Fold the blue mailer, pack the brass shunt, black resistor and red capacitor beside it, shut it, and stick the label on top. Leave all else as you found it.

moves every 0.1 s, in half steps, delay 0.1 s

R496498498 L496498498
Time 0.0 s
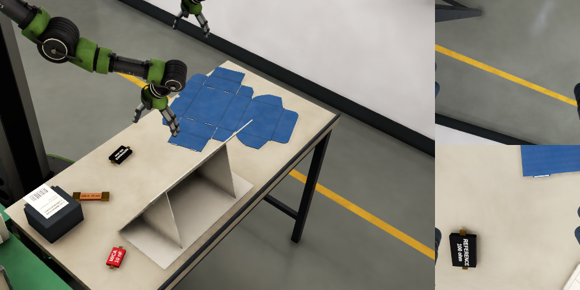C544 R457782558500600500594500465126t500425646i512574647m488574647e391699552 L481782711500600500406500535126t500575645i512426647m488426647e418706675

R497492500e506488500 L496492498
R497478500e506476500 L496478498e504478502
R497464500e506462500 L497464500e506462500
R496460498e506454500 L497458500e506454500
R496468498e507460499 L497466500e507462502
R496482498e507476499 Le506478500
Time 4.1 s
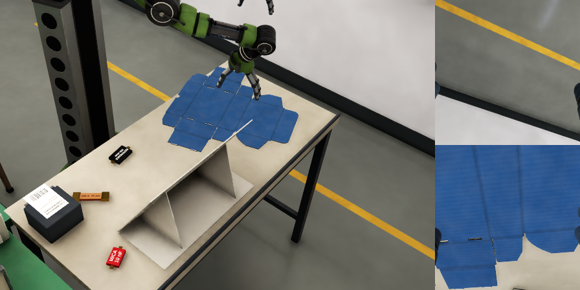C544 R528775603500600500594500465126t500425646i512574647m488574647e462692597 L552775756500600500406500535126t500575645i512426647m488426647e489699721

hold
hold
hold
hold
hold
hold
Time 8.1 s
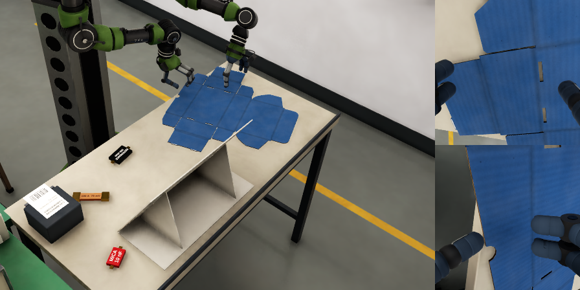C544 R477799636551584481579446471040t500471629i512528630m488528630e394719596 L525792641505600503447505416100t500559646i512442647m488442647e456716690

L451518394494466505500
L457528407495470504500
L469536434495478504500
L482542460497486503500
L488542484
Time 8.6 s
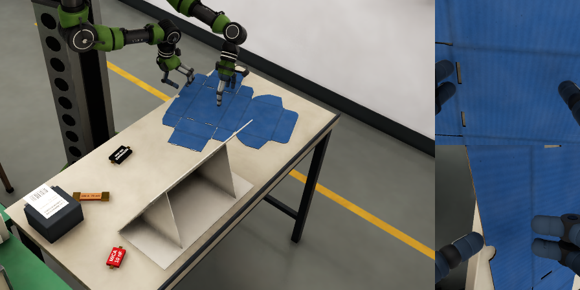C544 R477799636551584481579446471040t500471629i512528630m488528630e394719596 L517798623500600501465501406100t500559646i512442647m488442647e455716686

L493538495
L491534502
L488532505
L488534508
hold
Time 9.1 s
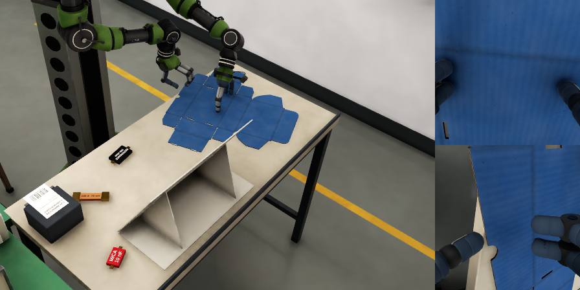C544 R477799636551584481579445471040t500471629i512528630m488528630e394719596 L516802621501600500466500406101t500558645i512440646m488440646e457715685

Li500502501m500502501
hold
Li500503501m500503502
Lt500502500
hold
Li500503501m500504502
R503498497 Li500504502
Lt500502501
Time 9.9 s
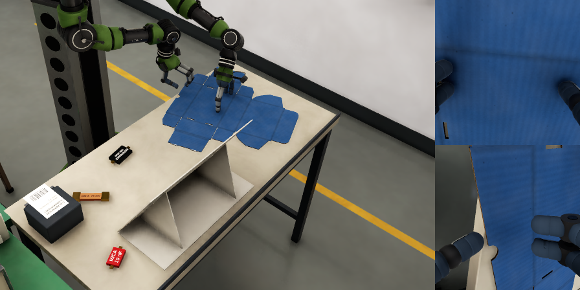C544 R477799636551584481579445471040t500471629i512528630m488528630e394719596 L516802621501600500466501406101t500559645i512441646m488441646e457715685

Lm500504502
hold
Li500504501
Lm500505502
R504504499 Li500504501
R506512498
R507516496 Lt500502500
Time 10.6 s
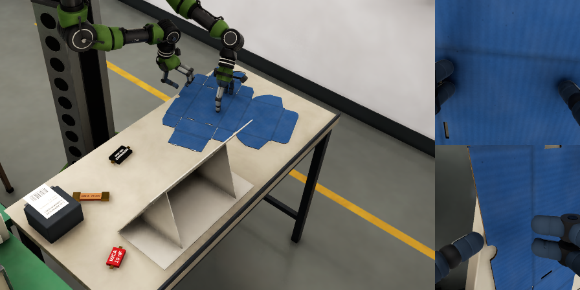C544 R477800636551584481579445471040t500471629i512528630m488528630e394719596 L516802622501600500466501406101t500559646i512441647m488441647e457715685

R509516495 Li500505501
R512510495
R516506494
R519502491
R519504491 Lm500505501
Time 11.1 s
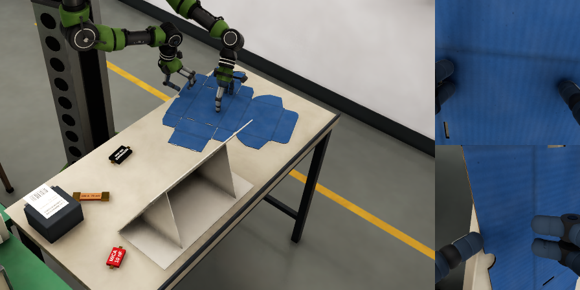C544 R480802635551584481579445471040t500471629i512528630m488528630e396719597 L516802622501600500466501406101t500559646i512442647m488441647e457715685

R513500494498500491500
R507494496492500478500
R503486497487500464500
R502478499485500458500t500504500 Lm500505502
R502474499486498456500
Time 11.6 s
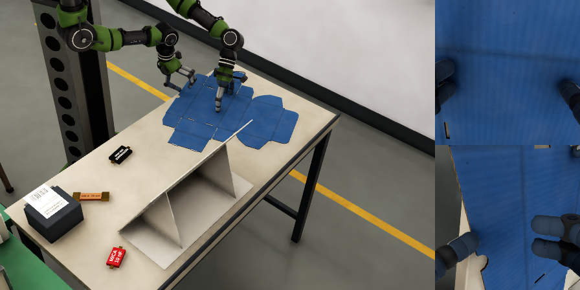C544 R480800634564573476569432475044t500466630i512528630m488528630e392719594 L516802621502600500466501406101t500560645i512442647m488442646e457715684

R503470500485498458500t500507499
R508470501488500465500t500508499
R514472498t500509499 Li500504500
R514484498500500497500t500510499
R510500499506500513500 Lt500500501
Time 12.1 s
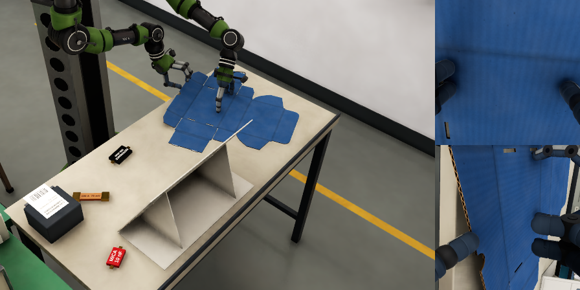C544 R479794634576558472555419480043t500468630i512528630m488528630e389718590 L517802621502600500466501406100t500560645i512444647m488442647e457715684

R504514502509500526500t500509498
R495526504513500534500t500503499 Li500502501
R488532505513500536500t500497500 Li500501500
R490532503513500534500t500495501 Lt500499500
R497524503511500528500 Li500500501
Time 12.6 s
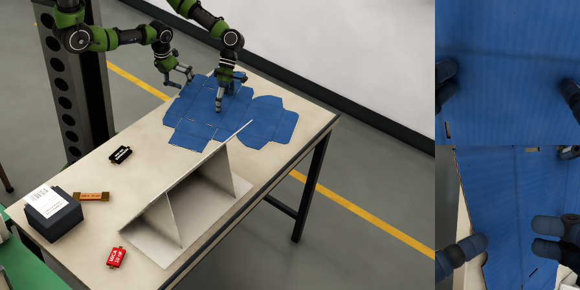C544 R478799635561576478572435474038t500473629i512528630m488528630e392719594 L516802621501600500466501406100t500560646i512444646m488442646e457715684

R500514500 Lm500504502
Li500500501
Lt500499501i500499501
hold
Li500499500
Lt500499501m500504501
Li500498500
R502504499
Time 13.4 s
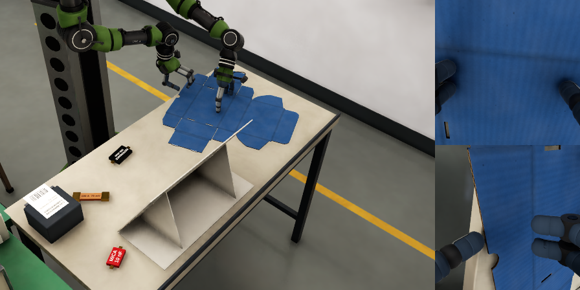C544 R478801635555581480576441472040t500471630i512528630m488528630e393719595 L516802621501600500466501406100t500560646i512443647m488442647e457715684

hold
Lt500498500i500497500
hold
hold
Lt500498501i500497500
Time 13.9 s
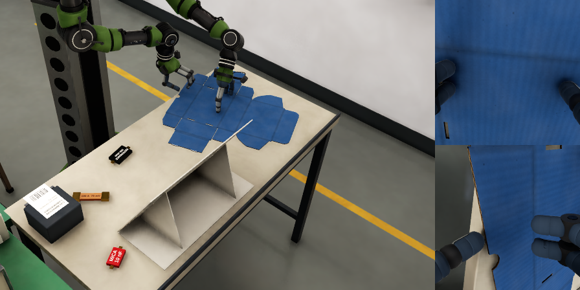C544 R478802635555581480576441472040t500471630i512528630m488528630e393719595 L516802621502600501466501406100t500559645i512443647m488441646e457715684

R501500504
R509504519 Li500497500
R516510537 Lm500505501
R519518544 Li500496500
R520526538 Lm500506502
R521522521
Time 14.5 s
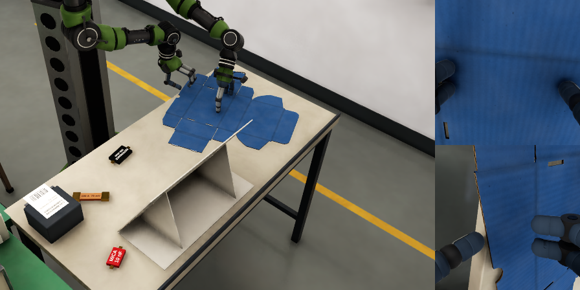C544 R480804641555581480576441472040t500471630i512528630m488528630e399719600 L516802621502600500466501406100t500559645i512443646m488441646e457715684

R522512504
R520492496 Lt500498502
R510478494 Li500495500
R502466493498500491500
R498462489495500485500 Lt500498501
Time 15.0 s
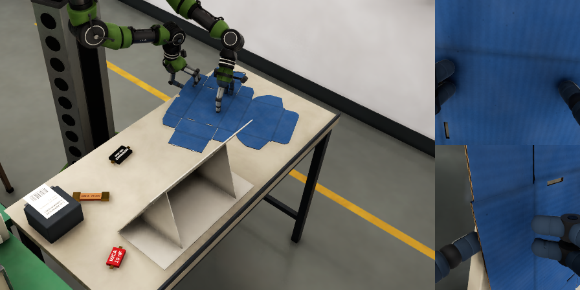C544 R484803642556581480576441472041t500470630i512528630m488528630e400719600 L516802621501600500466501406101t500559646i512441647m488442646e457715684

R499460480494500484500 Lt500499500i500498500m500504501
R502458472t500502499 Lt500494501i500504501m500506501
R507458465502500493500 Lt500489501i500509501m500509501
R513460460508500493500t500505498 Lt500487501i500511501m500510501
R519464457511500491500 Lt500489501i500509501m500509501
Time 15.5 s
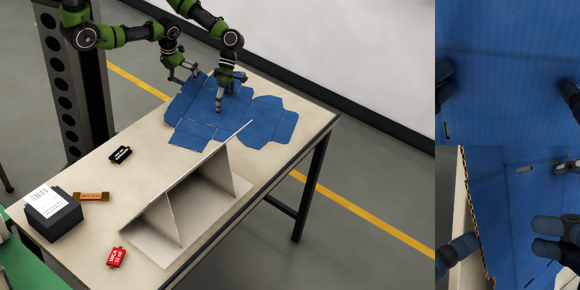C544 R484794637562575479570434473044t500467631i512528630m488528630e393719595 L516802621501600500466501406101t500560645i512441646m488442646e457715684

R523468456513502491500t500506498 Lt500491501i500507501m500506501
R530474464521508490500t500506498 Lt500493501i500506501m500505501
R534480468529514488500t500506498 Lt500495501i500505501m500504501
R535488467534520487500 Lt500496501i500504501m500503501
R532494464536524487500t500505499 Lt500497501i500503501
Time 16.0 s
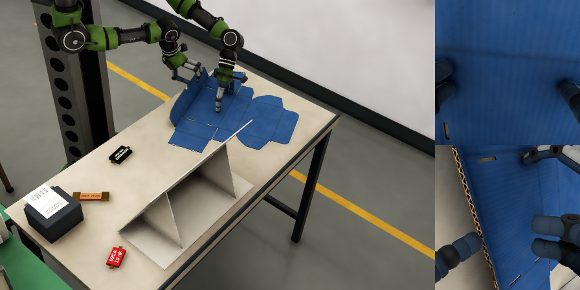C544 R489788630567573486563434459040t500471629i512528630m488528630e387718593 L516802621502600500466501406101t500560645i512441646m488442645e457715684

R533500461539526487500 Lm500502501
R531506460539526487500
R530512461539526490500 Lt500498501i500502501
R530516464536526490500t500502500 Lm500501501
R529520470532528491500
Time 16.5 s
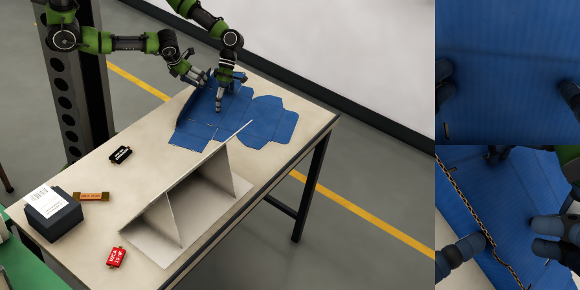C544 R495789622571570494548446431038t500473629i512528630m488528630e383718594 L516802621502600500466501406101t500560645i512441646m488442645e457715684

R527524476528526492500t500501500
R524524482522522495500
R519520486516518497500t500500501
R512514492510512499500
R506508498504504499500t500499501
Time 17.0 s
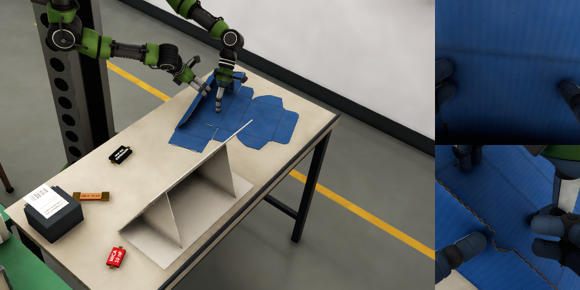C544 R500793618573568494533458415038t500473629i512528630m488528630e385718596 L516802621502600500466501406101t500560645i512441646m488442645e457715684

R495500504493494501500 L488530510t500499501
R486492512484484503500t500498501 L488528510
R479488515477478504500
R477486520474476504500t500497501 L488526510
R477490525470476508500
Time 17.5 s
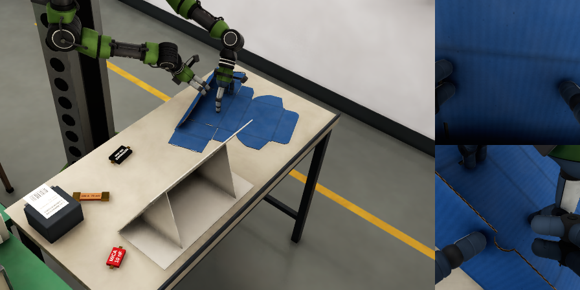C544 R497791620572569495540451422039t500472629i512528630m488528630e383718595 L516802621501600500466501406101t500560645i512441646m488442646e457715685

R478496530465474509500t500498501
R479500534462474511500
R479500534461474510500
R479504531464478510500
R480510525467480510500
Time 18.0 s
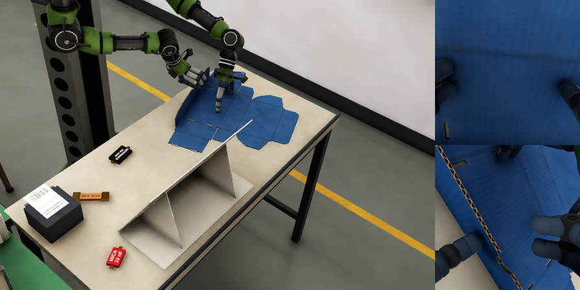C544 R492790626569571490557437447041t500470630i512528630m488528630e386718593 L516802621501600500466501406101t500560645i512441646m488442646e457715685

R481514521471482512500
R486512520474482509500t500501499
R490508513482488507500
hold
hold
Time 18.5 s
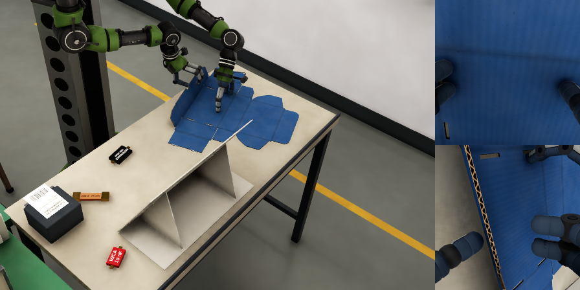C544 R488793630566573484567433468040t500471629i512528630m488528630e390719594 L516802621501600500466501406101t500560645i512441646m488442646e457715685

hold
hold
hold
R461494486501500504500
R427488470501498510500
R404488456500498513500
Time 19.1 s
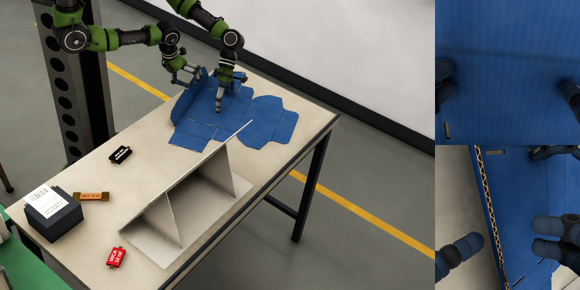C544 R483792628564575484569435468040t500471629i512528630m488528630e386718592 L516802621501600500466501406101t500560645i512441646m488442646e456715685

R406494449502498514500
R409502441500500516500
R410510432500500518500
R415518423499500520500
R421524415500498521500
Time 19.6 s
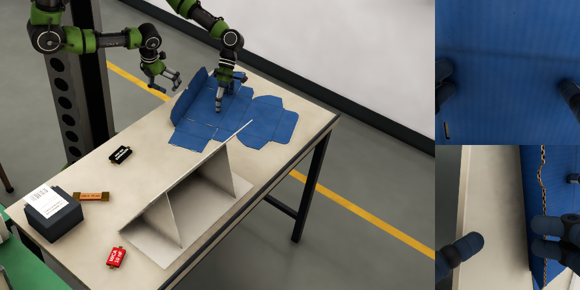C544 R462793615554583485577444469040t500471629i512528630m488528630e369714586 L516802621501600500466501406101t500560645i512441646m488442646e457715685

R440528412500498521500
R460530411501500520500
R485532415500500518500
R502536422500500516500
R514536440499500511500
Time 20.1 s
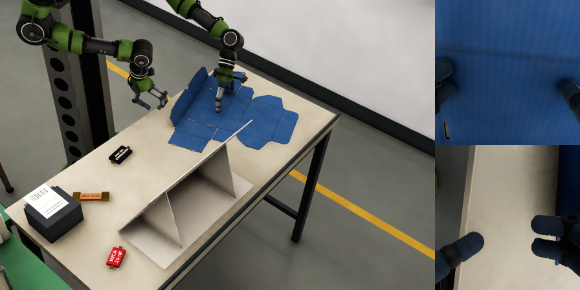C544 R453799596542590487584456469040t500471629i512528630m488528630e364713597 L516802621501600500466501406101t500560645i512441646m488442646e457715685

R523530456498502507500
R552504463498502504500
R581478462
R589472471
R575482486
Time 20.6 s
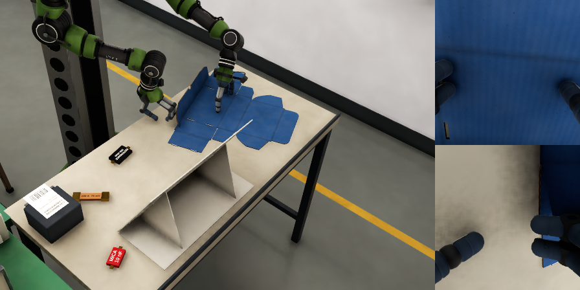C544 R465800587539591486586459469040t500471629i512527630m488528630e377717600 L516802621501600500466501406101t500560645i512441646m488442646e457715685

R544494496
hold
hold
R501500502i500502501
hold
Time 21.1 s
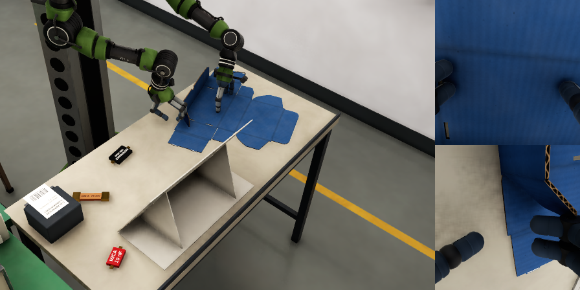C544 R471799586539591486586459469040t500471629i512527630m488528630e382718599 L516802621501600500466501406101t500560645i512441646m488442646e456715685

hold
hold
hold
R500500503
hold
hold
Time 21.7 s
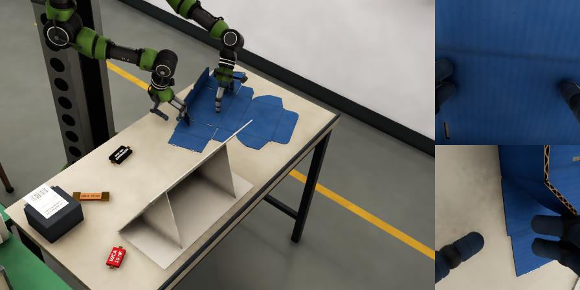C544 R471799586539591486585459469040t500471629i512528631m488528630e382718599 L516802621501600500466501406101t500560645i512441646m488442646e456715685

hold
R518498506t500504500i500496500m500496500
R533494511t500505500i500495500m500495500
R538490523t500505500i500495500
R527488535t500505500i500495500m500495500
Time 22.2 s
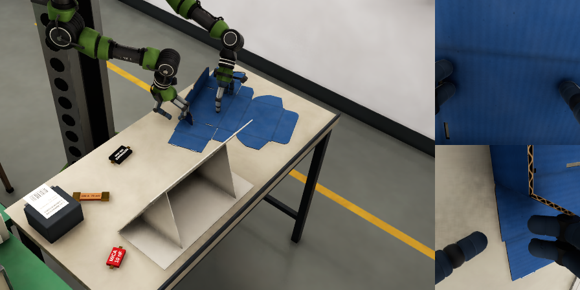C544 R475798588539591486585459469031t500475629i512523631m488524630e385718598 L516802621501600500466501406101t500560645i512441646m488442646e457715685

R512486542t500505500i500495500m500495500
R504488541t500505500i500495500m500495500
R500492537t500505500i500495500m500495500
R502498530t500505500i500495500m500495500
R505500524t500505500i500495500m500495500
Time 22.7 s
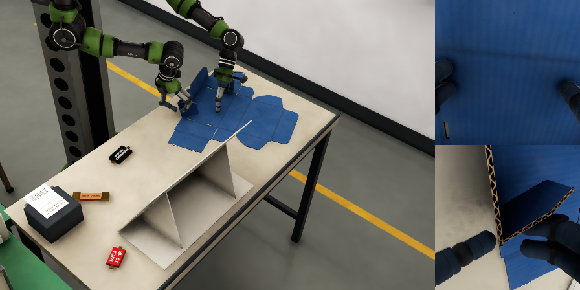C544 R476796596539591486585459469016t500483629i512516631m488517630e386719597 L516802621501600500466501406101t500560645i512441646m488442646e456715685

R505502522t500505500i500501500m500495500
R503502519t500499500i500501500m500495500
R502502517m500495501
R499504514m500495501
R498504513m500495500
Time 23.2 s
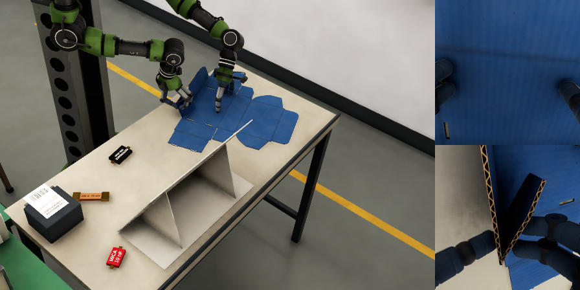C544 R477796600539591486585459469013t500483630i512516631m488509631e387719596 L516802621501600500466501406101t500560645i512441646m488442646e456715685

Rt500501500
Rt500504498i500497498m500498498
Rt500506497i500495498m500498498
hold
Rt500505498i500495499m500498499
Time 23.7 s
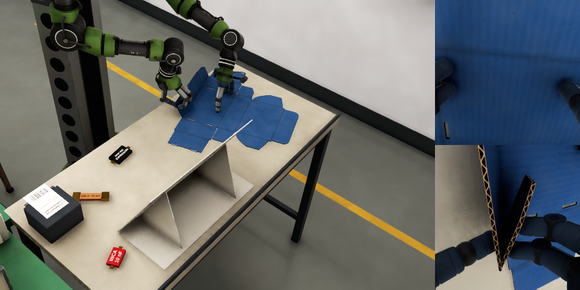C544 R476797601539591486586459469007t500486628i512514630m488505629e386719596 L516802621501600500466501406101t500560645i512441646m488442646e456715685

hold
Rt500505498i500496499m500497499
Rt500505497i500496498m500496498
Rt500506496i500496497m500495497
R500498500i500497498
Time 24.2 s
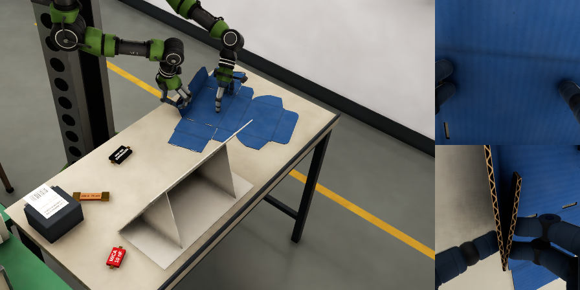C544 R476797601539591486586459469003t500488628i512511629m488505629e387719596 L516802621501600500466501406101t500560645i512441646m488442646e456715685

Rt500507497i500497499m500494497
Rt500506497
Rt500506497i500498500m500493496
Rt500506497i500498500
Rm500492496
Rt500507496i500497499m500491495
Rt500504498i500499500m500496498
Rt500500499i500501500m500500499
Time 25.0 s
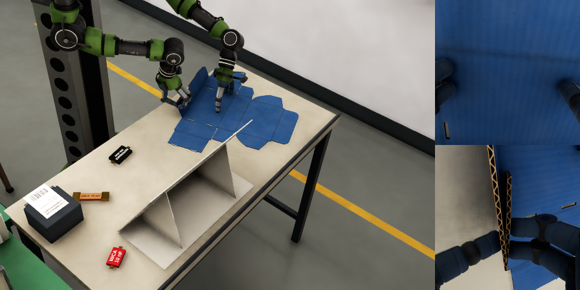C544 R476797601539591486586459469001t500489628i512509629m488505630e387719596 L516802621501600500466501406101t500560645i512441646m488442646e456715685

Rt500498500i500502500m500502500
Rt500497500i500503500m500503500
Rt500497500i500504500m500504500
Rt500492500i500508500m500512500
Rt500482500i500517500m500518501
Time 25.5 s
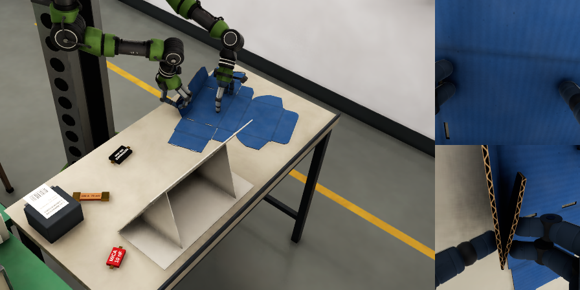C544 R476797601539591486586459469012t500483629i512515630m488511630e386719596 L516802621501600500466501406101t500560645i512441646m488442646e456715685

Rt500485500i500519500m500517501
Rt500493500i500517499
Ri500511499
R499498496i500500501
R494494487i500495501m500501500
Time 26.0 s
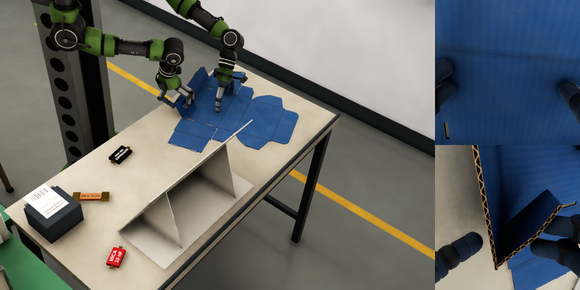C544 R476797601539591486586459469044t500470629i512535630m488527631e386719596 L516802621501600500466501406101t500560645i512441646m488442646e456715685

R489486478i500494501
R485478473
R485470476500502500500
R481464484503508500500
R480460499506516498500i500499500
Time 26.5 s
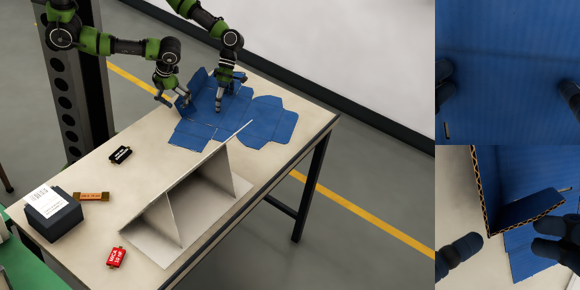C544 R473791596539591486585459467041t500470629i512529631m488528631e382718597 L516802621501600500466501406101t500560645i512441646m488442646e456715685

R477460517509526498500i500499500
R481462527511534498500i500499500
R491468526513538500500i500499500
R503474516514540501500
R518482503515542503500
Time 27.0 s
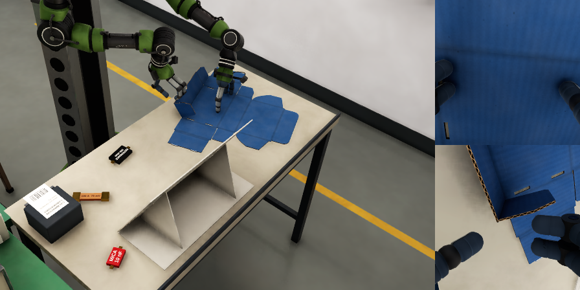C544 R470784600536592484573462444041t500470629i512528630m488528631e377717597 L516802621501600500466501406101t500560645i512441646m488442646e457715685

R531488487517542504500
R540494476515542505500
R547498465514542507500
R551500461515542508500
R556502455515542508500
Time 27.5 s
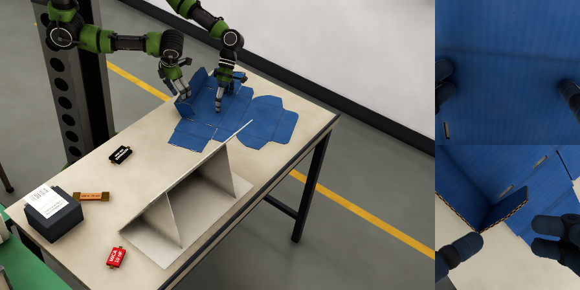C544 R478782595527595485552472419040t500470629i512528630m488528631e387719598 L516802621501600500466501406101t500560645i512441646m488442646e456715685

R559502452515542508500
R559504449514540507500
R561506448514540507500
R559508449515540508500
R560510451515542508500
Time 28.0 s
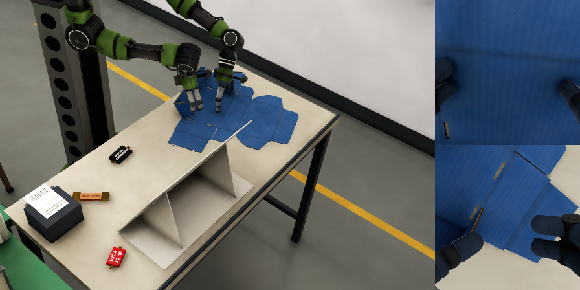C544 R491783584517598489525485404040t500470629i512528630m488528631e403719595 L516802621501600500466501406101t500560645i512441646m488442646e456715685

R557512453515542508500
R556516455515542508500
R554520459515540508500
R553526460515540508500
R549534465515540508500
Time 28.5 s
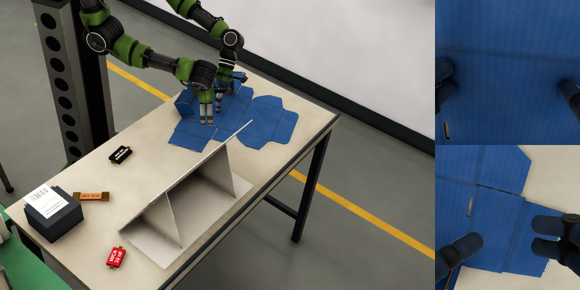C544 R503787574507600498494498400040t500470629i512528630m488528631e419716588 L516802621501600500466501406101t500560645i512441646m488442646e456715685

R547544472515542508500
R543556479514538507500
R538570489511532506500
R527572495508522503500
R514560501
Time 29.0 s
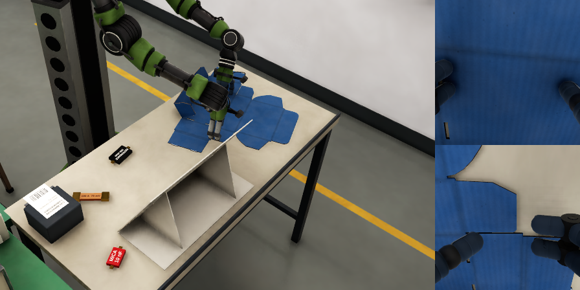C544 R512800570502600506468507405040t500470629i512528630m488528631e434709581 L516802621501600500466501406101t500560645i512441646m488442646e456715685

R504540505
R501524507499502498500
R502512509
R503506510
R505502515
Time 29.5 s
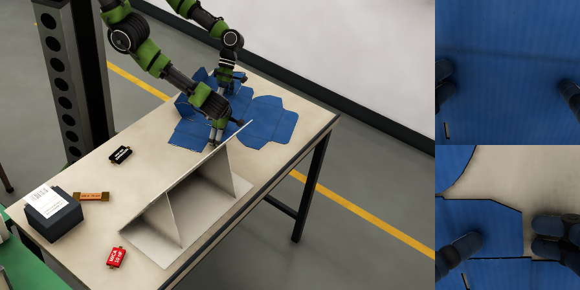C544 R513806571503600507466507406040t500471629i512528630m488528631e438707579 L516802621501600500466501406101t500560645i512441646m488442646e456715685

R507502520
R506500519
Rt500500501
R501494507
R500488506503500500500
